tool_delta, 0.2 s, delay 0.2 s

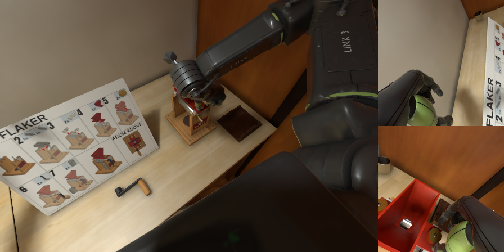R 54 431 388, -10 99 14, 80 -1 60, 21, tips 9 20 124, 16 68 125, 7 44 74, -10 40 66, -22 39 59. L -516 288 279, -1 100 1, -23 0 -97, 25, tips 15 -19 125, 15 -74 125, 7 -43 74, -10 -41 66, -21 -39 60. Base. Head -29 56. Camera 1419, 0 83 56, 100 0 0

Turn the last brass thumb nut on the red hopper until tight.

R506500501500501500486t510509499i500500500m500500500r500500499l500500500 L498500501500500500499t500500500i500500500m500499500r500500500l500500500 B500500500
